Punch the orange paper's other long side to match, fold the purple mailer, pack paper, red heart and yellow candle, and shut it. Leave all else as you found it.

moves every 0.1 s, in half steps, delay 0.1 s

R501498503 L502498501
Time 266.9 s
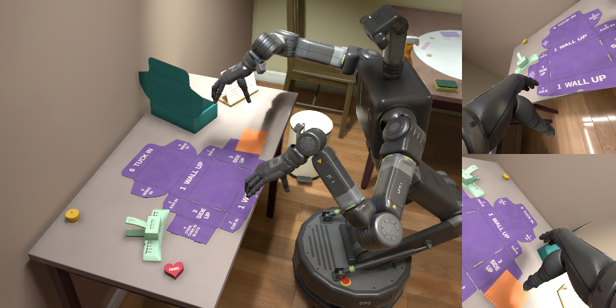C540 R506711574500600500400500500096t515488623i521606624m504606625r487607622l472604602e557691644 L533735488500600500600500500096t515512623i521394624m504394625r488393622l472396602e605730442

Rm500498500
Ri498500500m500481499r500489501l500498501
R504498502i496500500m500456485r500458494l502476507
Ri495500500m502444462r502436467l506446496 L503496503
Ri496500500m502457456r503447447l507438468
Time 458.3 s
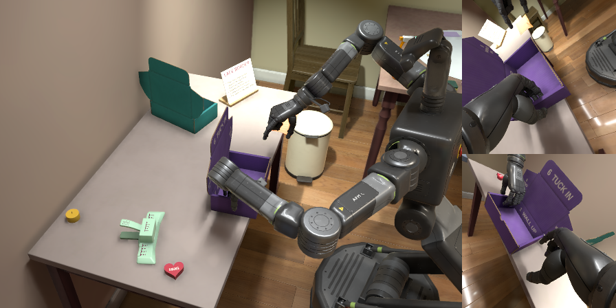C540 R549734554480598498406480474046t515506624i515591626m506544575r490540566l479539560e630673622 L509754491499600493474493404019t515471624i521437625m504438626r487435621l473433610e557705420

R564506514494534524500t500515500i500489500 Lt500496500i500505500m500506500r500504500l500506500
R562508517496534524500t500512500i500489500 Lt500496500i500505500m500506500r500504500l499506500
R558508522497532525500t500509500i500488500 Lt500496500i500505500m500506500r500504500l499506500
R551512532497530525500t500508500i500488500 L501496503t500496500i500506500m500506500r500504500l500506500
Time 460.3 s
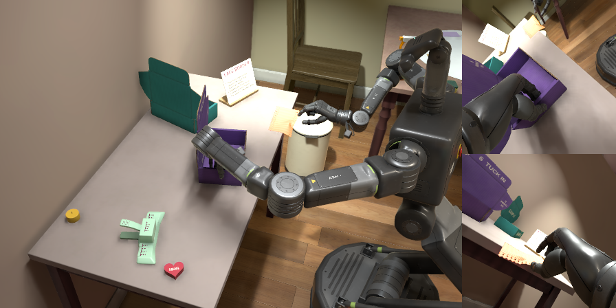C540 R579758614422557527446418518013t515527625i516566625m506544575r490540566l478540559e678713647 L498754526498600494465493407003t518464624i519444626m505448625r488452621l473451609e541707453

R500498500 Lt499465482i500523489
hold
hold
R498498499
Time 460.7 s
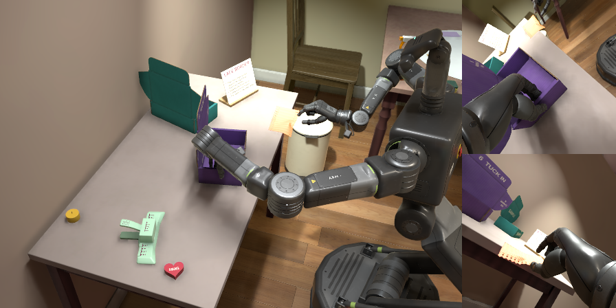C540 R579758614422557527446418518013t515527625i516566625m506544575r490540566l478540559e678713647 L498754526498600494465493407003t518464624i521444626m505448625r488452621l473451609e541707453

hold
hold
R502498501
hold
hold
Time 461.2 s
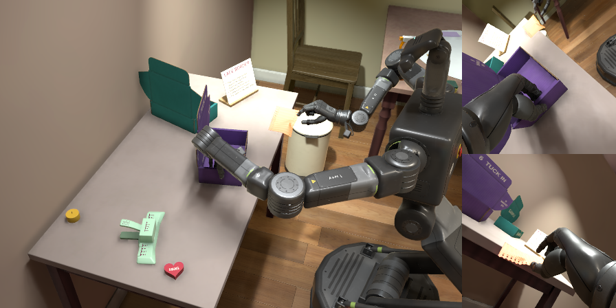C540 R578758615422557527446418518013t515527625i516566625m506544575r490540566l478540559e678713647 L498754526498600494465493407003t518464624i522444626m505448625r488452621l473451609e541707453

R503504499503500508500
R503512499506500516500e498532495 L503500497498504499500t498465482i498522489m500510495
R504524500510500526500e496554489 L503500497498508499500
R504528502511500534500e489562486 L506498496500510500500
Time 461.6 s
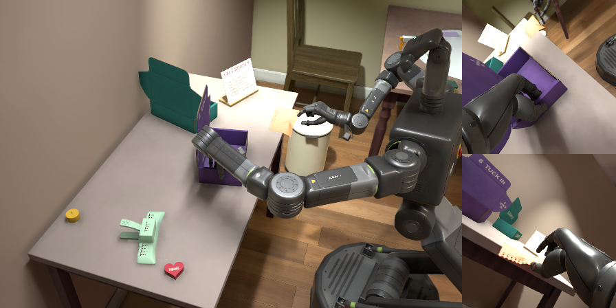C540 R578759615418549528453413515013t515527625i516566626m506544575r490540566l478540559e677718646 L498754526498600493463493407003t517464624i520444626m505448625r488452621l473451609e541707454

R504532500512500536500 L506498496499512502500
R503530499512500536500 L509498495500514500500
R500528500511500534500 L508498497500516500500t497466482i500523489
R496526505510500531500 L508498497500514500500
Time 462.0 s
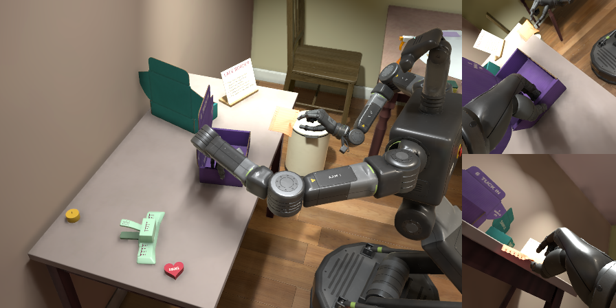C540 R578765615409527531475404508013t515527625i516566626m506544575r490540566l478540559e673729643 L499754526497600494455493411003t517464624i520444626m505448625r488452621l473451609e541707455

R483516508506500520500 L508496497500514500500
R472506509 L508496497500512500500
R466498511501500503500 L505498498500508500500
R471498511e477496496
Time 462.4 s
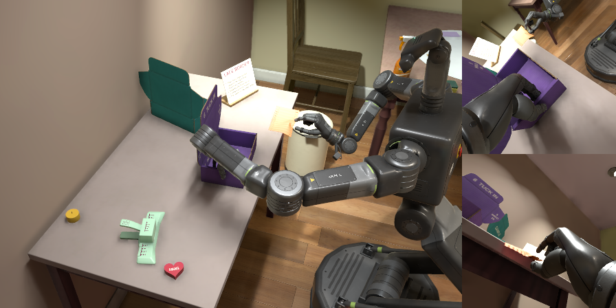C540 R574767617407517532484401506013t515527625i516566626m506544575r490540566l478540559e668734640 L500754525497600494449493415003t517464624i519444626m505448625r488452621l473451609e540707455

R481498507 L503500499
L503500499499502502500
Lt496466482
hold
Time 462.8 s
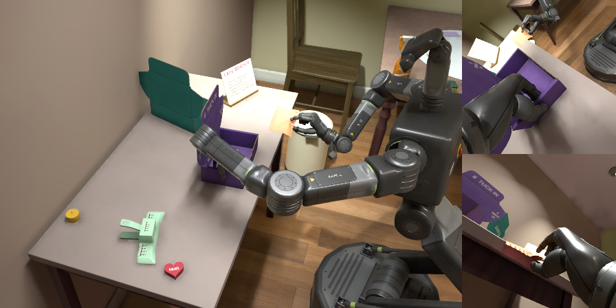C540 R571767617407517532484401505013t515527625i516566626m506544575r490540566l478540559e666733640 L500754525496600494448493415003t517464624i519444626m505448625r488452621l473451609e540707455

hold
hold
Rt500505500i500497500 Lt498474489i500519492m500508496
Rt500507500i500495500 Lt498491497i501506498m500503499r500501500
Ri500495500 Lt500501500i501499500m500499500r500499500
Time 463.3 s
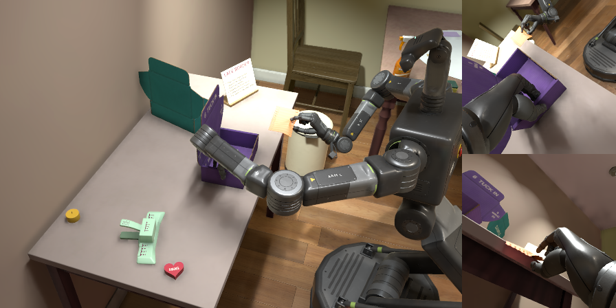C540 R571767618407517532484401505008t515531625i516564626m506544575r490540566l478540559e666733640 L500754525496600494448493415003t516464624i516445625m505447625r488452621l473451609e540707456

Rt500506500i500494500 Lt500501500i502498500r500498500l500498500
Rt500505500i501495500 Lt500501500i500498500m500498500r500497500l500497500
Rt500505500i501494500 Lt499501500i500498500m500497500r500497500l500496500
Rt500505500i501494500 Lt499505500i500494500m500492500r500493500l499493500
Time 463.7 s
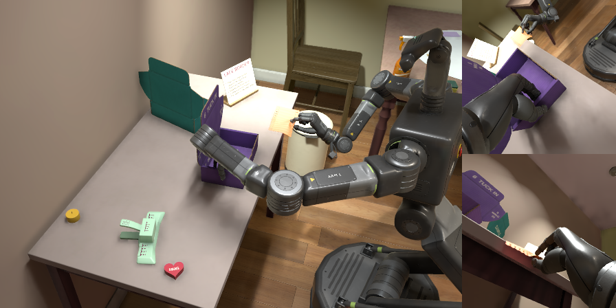C540 R571767618407517532484401505000t515537625i516557626m506544575r490540566l478540559e666733640 L500754525496600494448493415008t517467625i519442626m505445625r488449621l473448609e540707456

Rt499505500i500494500 Lt498511500i501488500m500490500r500487500l499483501
Rt499506500i500494499 Lt498514500i502485500m500484500r500483501l498481501
Rt500507499i501493498 Lt499516500i502484500m499483500r500482500l500480501
Rt500507499i501493498 Lt500516500i501484500m499482500r500481500l498480500
